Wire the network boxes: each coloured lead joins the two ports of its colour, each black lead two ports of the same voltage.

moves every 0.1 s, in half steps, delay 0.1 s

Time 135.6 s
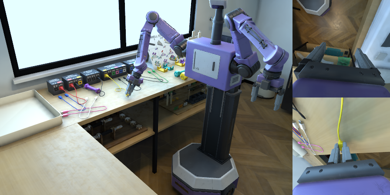C527 R465697643457586471582550527013e507582706 L630638500500600500565500424094e610560578

R475502498494524528500e476532492
R475500498494524528500e472522473
R475500498495524529500
R475500498497524528500
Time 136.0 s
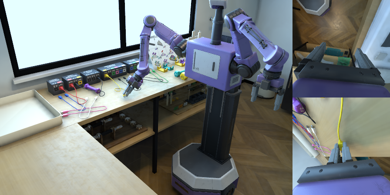C527 R461697642440576476576564513013e502589706 L630638500500600500565500424094e610560578

R475502498499524527500
R477504498499524524500
R486512500500516519500
R493518500
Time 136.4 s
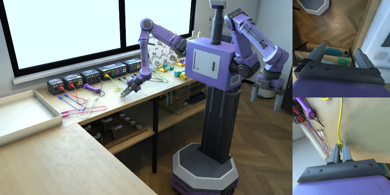C527 R456697642425564485565576501013e497593698 L630638500500600500565500424094e610560578

R500518500501502504500
hold
hold
hold
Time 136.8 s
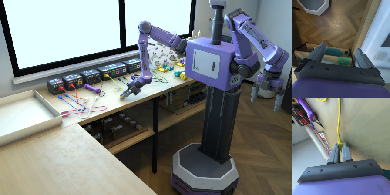C527 R455700642421561487561579499013e495596693 L630638500500600500565500424094e610560578

R500500500500500500510
R498500501500500500505
hold
R498502501
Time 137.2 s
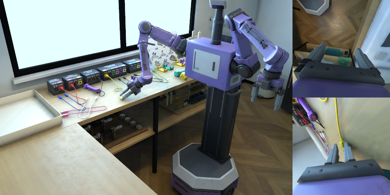C527 R455700642421560487561579499018e495596693 L631638500500600500565500424094e610560578

hold
hold
hold
R509500499
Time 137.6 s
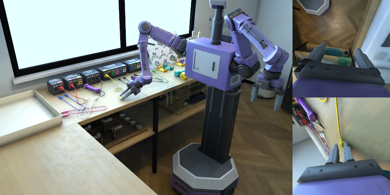C527 R455700642421561487561579499018e495596693 L630638500500600500565500424094e610560578

R516498499e501500502
R525484498e506490506
R526464500500500500512e515476516
R522436500e531454525
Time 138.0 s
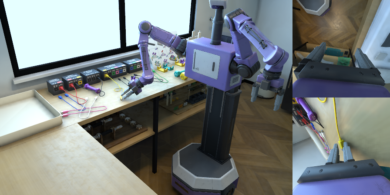C527 R458699642421561487561579499018e495595693 L630638500500600500565500424094e610560578

R516412499e546438537
R509394499e562418533
R504386499e581400514
R500404500e581404492
